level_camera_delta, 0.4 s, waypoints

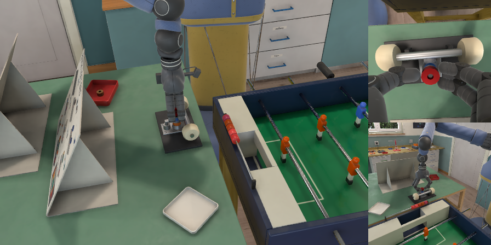R -72 748 954, 0 100 0, 7 -1 -100, 29, tips 0 -27 158, 15 24 160, -15 25 161. Base. Camera 1576, -4 64 77, 100 6 0

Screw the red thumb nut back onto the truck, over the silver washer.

R498500499500423501502t500500500i500502500m500500500 B500500500
